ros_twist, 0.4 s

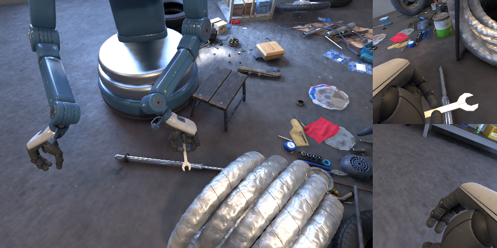R 629 -419 183, 25 -5 -97, -21 -98 0, 28, tips 22 41 177, 34 92 178, 9 91 178, -14 57 93, -31 56 85. L 616 140 117, 31 -5 -95, -5 -100 3, 0, tips 25 -49 155, 26 -76 157, 10 -64 89, -14 -61 79, -31 -60 72. Camera 1190 78 1002, -64 8 -77, 15 99 -3

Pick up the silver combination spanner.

right_twist: {linear: {x: 0.000, y: 0.000, z: 0.000}, angular: {x: 0.00, y: 0.00, z: 0.00}}
right_gripper: {position: 0.028}
right_thumb: {thumb_x: 0.000, thumb_y: 0.000, thumb_z: 0.000}
right_index: {index_x: 0.000, index_y: 0.000, index_z: 0.000}
right_middle: {middle_x: 0.000, middle_y: 0.000, middle_z: 0.000}
right_ring: {ring_x: 0.000, ring_y: 0.000, ring_z: 0.000}
right_little: {little_x: 0.000, little_y: 0.000, little_z: 0.000}
left_twist: {linear: {x: -0.018, y: -0.231, z: -0.057}, angular: {x: -0.04, y: 0.04, z: -0.25}}
left_gripper: {position: 0.000}
left_thumb: {thumb_x: 0.000, thumb_y: 0.000, thumb_z: 0.000}
left_index: {index_x: 0.000, index_y: 0.000, index_z: 0.000}
left_middle: {middle_x: 0.000, middle_y: 0.000, middle_z: 0.000}
left_ring: {ring_x: 0.000, ring_y: 0.000, ring_z: 0.000}
left_little: {little_x: 0.000, little_y: 0.000, little_z: 0.000}
